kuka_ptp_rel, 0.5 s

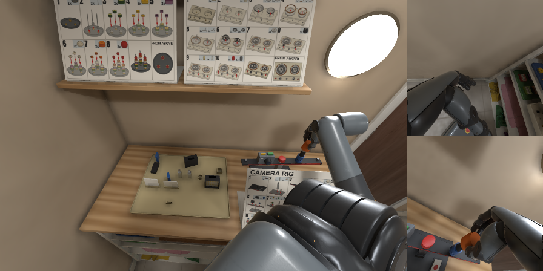R joints -32 31 58 110 37 -75 13, 190 -738 1166, 0 -4 -100, 58 -82 3, 32, tips 17 21 124, 26 69 124, 6 70 125, -13 40 65. L joints -28 6 9 74 61 -35 19, 245 303 725, 26 -76 -60, -49 -64 59, 96, tips 17 13 122, 29 -106 123, 6 -107 125, -18 -107 121. Torso joints 894. Base. Head -40 42. Camera 114 -54 1656, 57 -48 -67, -64 -77 0

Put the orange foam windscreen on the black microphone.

R: PTP_REL {A1 0.30, A2 -0.17, A3 -0.20, A4 -0.93, A5 0.22, A6 0.68, A7 -0.37}
R: GRIP(30.2)
